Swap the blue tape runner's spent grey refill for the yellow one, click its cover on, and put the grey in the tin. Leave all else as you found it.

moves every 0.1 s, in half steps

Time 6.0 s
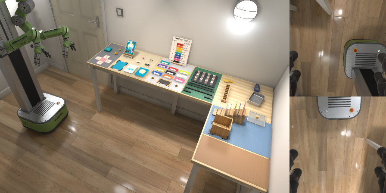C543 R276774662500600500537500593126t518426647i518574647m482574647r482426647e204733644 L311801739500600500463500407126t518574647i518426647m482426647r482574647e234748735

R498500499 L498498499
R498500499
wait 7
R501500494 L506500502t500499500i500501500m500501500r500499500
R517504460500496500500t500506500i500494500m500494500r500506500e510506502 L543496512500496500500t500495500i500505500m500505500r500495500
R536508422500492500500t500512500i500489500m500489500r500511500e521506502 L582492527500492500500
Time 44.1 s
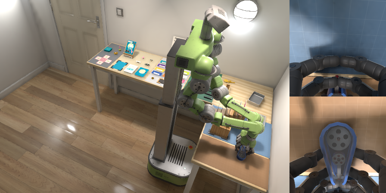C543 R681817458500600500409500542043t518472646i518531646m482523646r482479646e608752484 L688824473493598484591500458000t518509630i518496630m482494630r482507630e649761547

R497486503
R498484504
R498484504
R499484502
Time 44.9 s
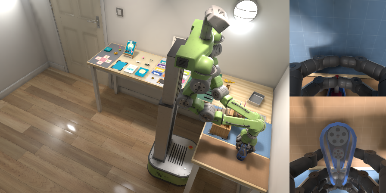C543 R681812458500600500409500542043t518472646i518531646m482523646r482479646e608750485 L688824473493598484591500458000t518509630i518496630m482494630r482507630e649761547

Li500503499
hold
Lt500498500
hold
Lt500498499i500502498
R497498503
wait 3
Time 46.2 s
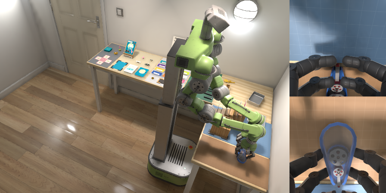C543 R675812446500600500409500542043t518472646i518531646m482523646r482479646e607750482 L686818469495599489591500458013t518516631i518487630m482485630r482515630e649759544

R459498417 L465466428521500492500i500488501m500489501r500511501
R461496418 L467476431519500491500
R461496420 L478486456511500494500m500499500r500501500
R464496428
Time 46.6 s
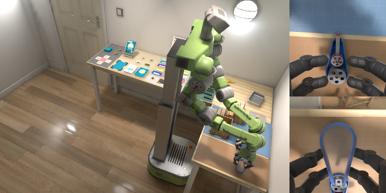C543 R667812428500600501409500542043t518472646i518531646m482523646r482479646e607749477 L681814458500600500591500458027t518522631i518478631m482477631r482523631e649748529

R478496456 Lr500499500
R491496485 Lm500501500
L500498504500500500500
Lt500499500i500501500r500499500
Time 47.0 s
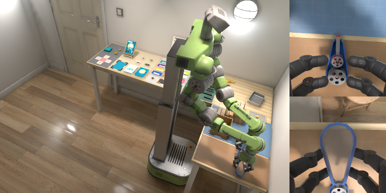C543 R665812424500600500409500542043t518472646i518531646m482523646r482479646e607749475 L681814458500600500591500458027t518522631i518478631m482478631r482522631e649748529

Lm500501500
R499498502 L497502501
L498518504
L498534506
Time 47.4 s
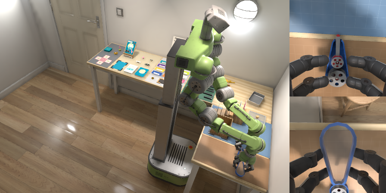C543 R665812424500600500409500542043t518472646i518531646m482523646r482479646e607749475 L681817458500600501591501458026t518521631i518479631m482479631r482521631e649748528

L498532506
L499522502
L500514500
L499514502
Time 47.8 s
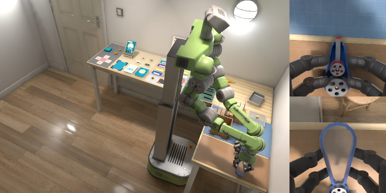C543 R665812424500600500409500542043t518472646i518531646m482523646r482479646e607749475 L681822458500600500591501458026t518521631i518479631m482479631r482521631e649748528

L498508504
hold
hold
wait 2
Lt500496500i500505500m500505500r500495500
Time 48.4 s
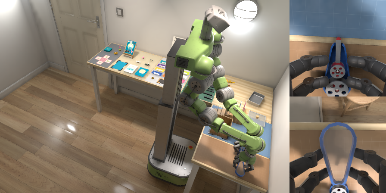C543 R665812424500600500409500542043t518472646i518531646m482523646r482479646e607749475 L681823458500600500591500458026t518521631i518479631m482479631r482521631e649749528

hold
Lt500496500i500505500m500505500r500495500
Lt500497500i500506500m500505500r500495500
Lt500497500i500505500m500505500r500495500
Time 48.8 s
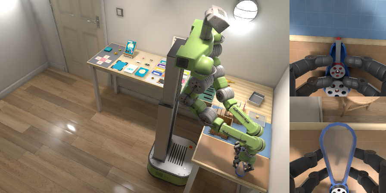C543 R665812424500600500409500542043t518472646i518531646m482523646r482479646e607749475 L681823458500600500591500458014t518516631i518486631m482485631r482515631e649749528

Lt500497500i500505500m500505500r500495500
Lt500496500i500506500m500505500r500495500
Lt500496500i500506500m500505500r500495500
Lt500496500i500506500m500505500r500495500
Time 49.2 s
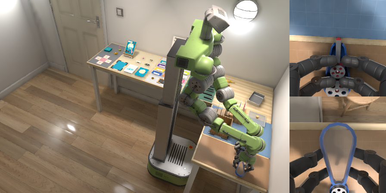C543 R665812424500600500409500542043t518472646i518531646m482523646r482479646e607749475 L681823458500600500591500458003t518512631i518492631m482490631r482510631e649749528

Lt500496500m500505500r500495500
Lt500496499m500506499r500494499
Lt500495500
L498494504t500495499
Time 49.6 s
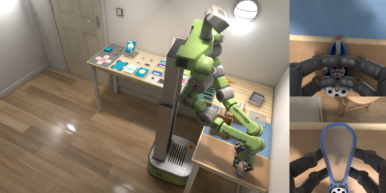C543 R665812424500600500409500542043t518472646i518531646m482523646r482479646e607749475 L681822458500600500591500458000t518507631i518494632m482491632r482509633e649749528

L498484504t500498498i500505497m500506496r500494496
L499468502m500507496r500493496
L499454502t500499498
L514458513500492500500
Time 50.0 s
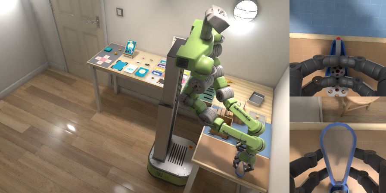C543 R665812424500600500409500542043t518472646i518531646m482523646r482479646e607749475 L681816458500600500591500458000t518508630i518495631m482491632r482509633e649749529

Rr500541478 L541478535500478500500
L563494551500468500500
L571500557500464500500
L572502555500464500500
